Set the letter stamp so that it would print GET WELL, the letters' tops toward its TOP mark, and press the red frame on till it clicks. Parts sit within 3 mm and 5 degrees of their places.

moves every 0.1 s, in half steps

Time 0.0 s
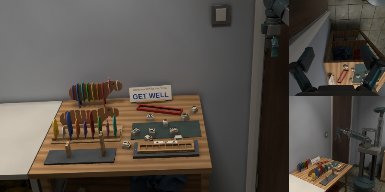C527 R622659657500600500495500400096e630609634

hold
B500503506
B500511518
B500519531
B500520532
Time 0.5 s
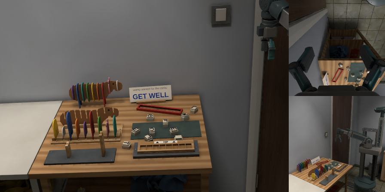C527 R615659648500600500501500400096e625610628

B501513520
hold
hold
hold
hold
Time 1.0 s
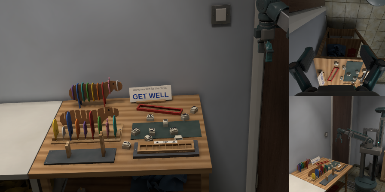C527 R612659645500600500503500400096e621609623

hold
hold
R492496498500498498500
R476492494500494496500
R442482485500484492500
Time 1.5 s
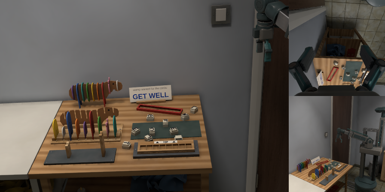C527 R610658644501600500505500400096e620609623

R408472477502472488500
R374464470502464484500
R357458464504458482500
R349454462504456482500
R345452462506456484500
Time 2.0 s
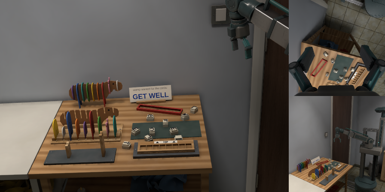C527 R583650638513599505532500405096e594603617

R345452462506456484500
R345454464506456484500
R345454464508456484500
R345454462510456484500
R345452462512454484500
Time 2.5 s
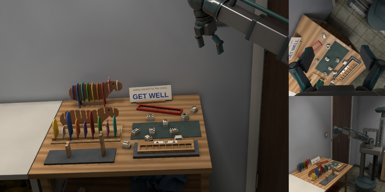C527 R550640630521596516560500420096e560595607

R345452462512454486500
R345452464512454488500
R347454464512456488500
R355456466514458490500
R366460468514462490500
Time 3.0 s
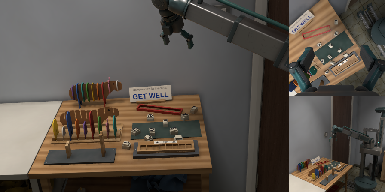C527 R518630622523592533582500443096e529587594

R400470476510472494500
R436482485506482496500
R472492494
hold
R498498500
hold
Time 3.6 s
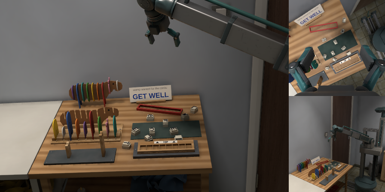C527 R508627619521590538588500453096e517585588

hold
R498510502498498502460
R494524504496496502460
R486558512492492504460
R476592520486488506460
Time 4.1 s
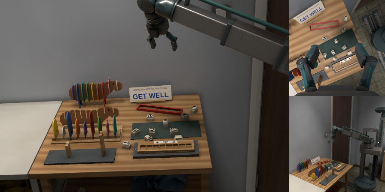C527 R506632620519591536589500455071e517587589

R468624525482484508466
R464642529478480510500
R460650529476480512500
R460652529476480510500
R460652529476480510500
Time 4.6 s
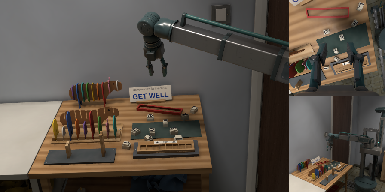C527 R498662627509597523595499468044e515609601

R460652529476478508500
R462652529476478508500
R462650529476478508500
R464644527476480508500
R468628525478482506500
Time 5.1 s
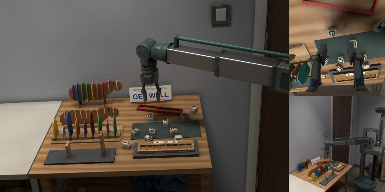C527 R490694633501600506598500483044e511635615

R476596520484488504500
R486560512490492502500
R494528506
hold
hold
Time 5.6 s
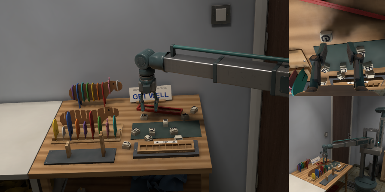C527 R488704635500600500599500487044e509647621

hold
hold
hold
R490502504
R476504510500502500500
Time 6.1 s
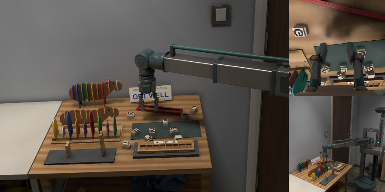C527 R487704635500600500599500487044e508647621

R450508521500504500500
R430510531500506500500
R432510531
R448510523500504500500
R472522514
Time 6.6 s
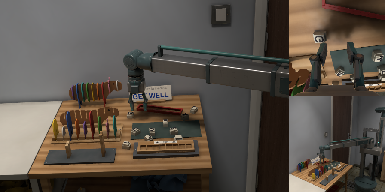C527 R475706640500600500599500484044e497649627

R488536506
R498544502
R500538500
R502524500
R502524500498500498460
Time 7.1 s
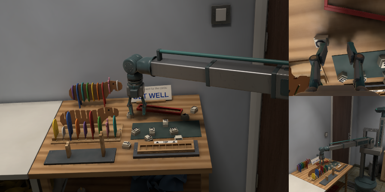C527 R474711641499600501599501484045e495653627

R502522500498500498460
R504522500498500496460
R506522498498500496461
hold
hold
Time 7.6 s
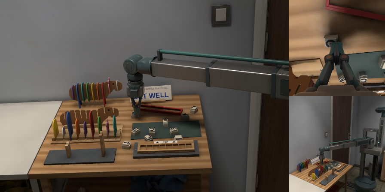C527 R474711641498600501599503484000e496654627

R506520500
R506512500
R506500500
R504480500
R504460498498502496500
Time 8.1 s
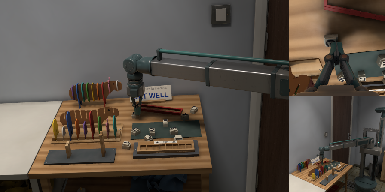C527 R474710641499600500599501484000e496653627

R506446492498506498500
R516448478500512498500
R535462449500530500500
R557476417500550500500
R580486387500568500500
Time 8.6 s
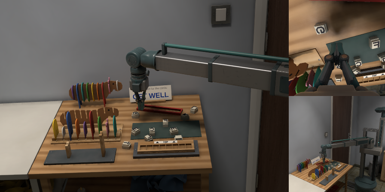C527 R481701632500600500594500465000e500645621

R590492371500576500500
R596496363500580500500
R598498364500582500500
R598500362500584500500
R596500363498584500500
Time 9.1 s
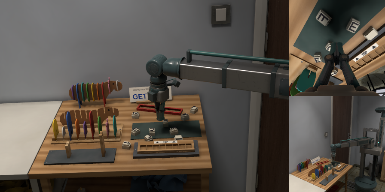C527 R499700606500600501564501423000e521644595

R596500361498584500500
R596500363498584500500
R590502369500580500500
R582502383500572500500
R561504415500554500500
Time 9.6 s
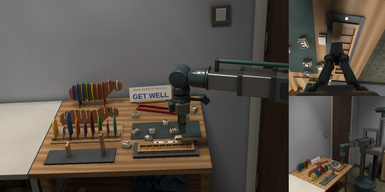C527 R519701576500600501506501400000e541644569

R539508447498534498500
R518520474498516498500
R506532490
R502534498
R500530500
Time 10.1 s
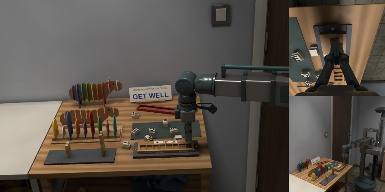C527 R523705571501600500495500400000e546647563

hold
hold
R500502500
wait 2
R500490500500502500540
R498480502500502500540
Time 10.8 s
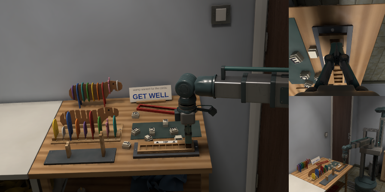C527 R523707571501600500495500400000e546649563

R494476508500506500540
R484482522500514500540
R461490553500536500537
R437494585500558500500
R416496615500576500500
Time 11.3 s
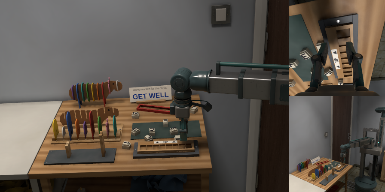C527 R518703578500600500478500402045e541646569

R404498633500588500500
R398498640500594500500
R396500644502596500500
R396500644502596500500
R398500644502596502500
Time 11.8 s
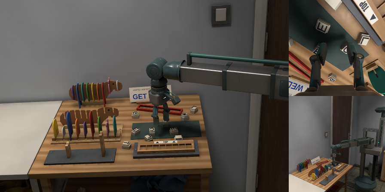C527 R497703607501600500423500436044e519646596

R398500644502598502500
R398498642502596502500
R402498634500592500500
R412498621500582500500
R437498591500562500500
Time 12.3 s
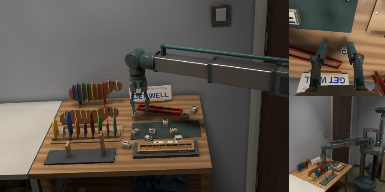C527 R476703636501600500400501499044e497646623

R459498557502540500500
R482498528
hold
hold
hold
hold
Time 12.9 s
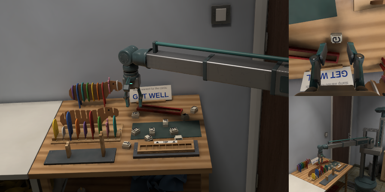C527 R471702643501600500401500516044e492645630

R500514498500500500492
R502526498
R502540500
R502542500500498500500
R502538500
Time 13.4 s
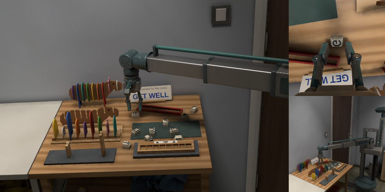C527 R471708643501600500401501516036e492650630

R500530500
R500520500
R500512500500500500464
hold
hold
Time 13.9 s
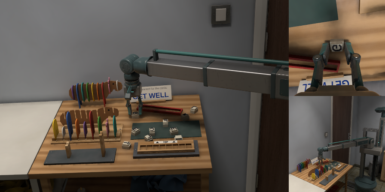C527 R471712643501600500401501515030e492654630

hold
hold
hold
R500498500
R500488500
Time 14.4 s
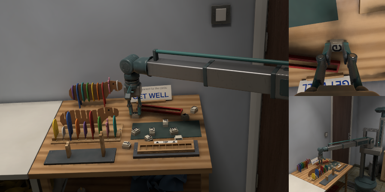C527 R471712643501600500401501515024e492654630

R500476500
R500460500
R500448498
R506446492500506500500
R514450478500512500500
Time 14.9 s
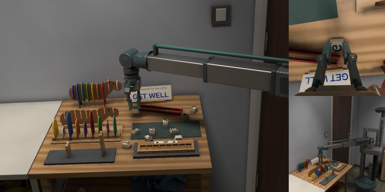C527 R471704643500600500401500516024e492647630

R539462447500532500500
R561474415500550500500
R584486383500568500500
R596492367500576500500
R602496358500580500500
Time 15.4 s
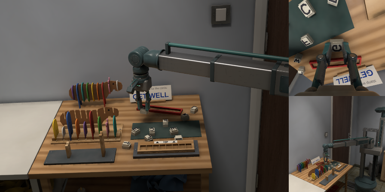C527 R482699628500600500410500544024e505642613

R602498358500582500500
R602498356500584500500
R602500358500586500500
R604500358498584500500
R602500360498584500500
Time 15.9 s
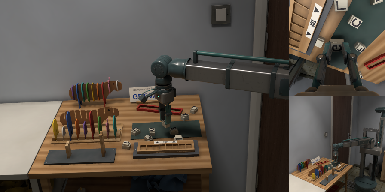C527 R506699595500600501457499590024e528642585

R596502365498580500500
R588502377500572500500
R565504409500554500500
R541508443500534500500
R518520474
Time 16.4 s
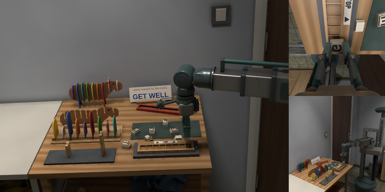C527 R522699572500600501502499600024e546642564

R506532490
R502534498498502500500
R500530500
hold
hold
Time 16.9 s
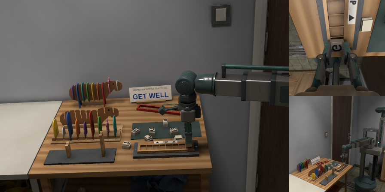C527 R523705571500600500505500600024e547647563

R500502500
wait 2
R500502500
R500506500
R500510500
R500512500
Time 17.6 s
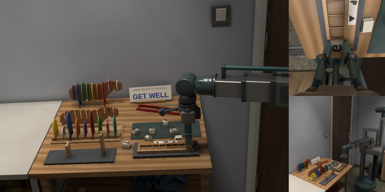C527 R523706571500600500505500600024e547648563

R500514500
R500512500
hold
R500504500
hold
hold
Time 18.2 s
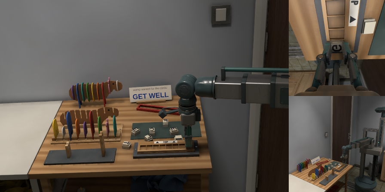C527 R523708571500600500505500600024e547650563

hold
R500500500502500500520
hold
hold
hold
hold
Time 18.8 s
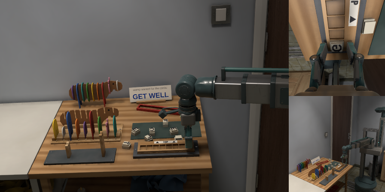C527 R523708571500600501505499600044e547650563

hold
R500498502
R500492502
R500484500
R500480500
R498478502498496500500
R498482506498490500500
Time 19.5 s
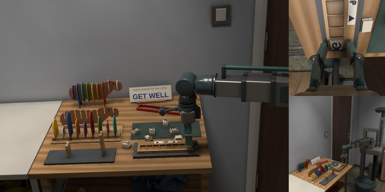C527 R523706571500600501505499600044e547648563

R492486520500468500500
R485492536500438500500
R479494554500410500500
R475498566500390500500
R473498574500378500500
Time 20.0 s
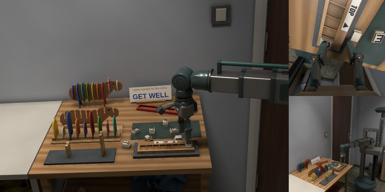C527 R521703578500600500468500595044e543646570

R473500576500372500500
R471500576500370500500
R473500576500372500500
R473500574502376500500
R475502570502382500500
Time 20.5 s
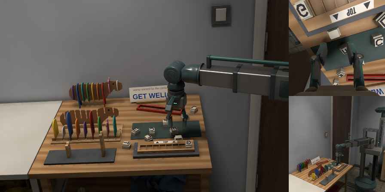C527 R515703593500600500406500533044e537646584

R479504556502402500500
R485506540500432500500
R492506522500462500500
hold
R500502502500494500500
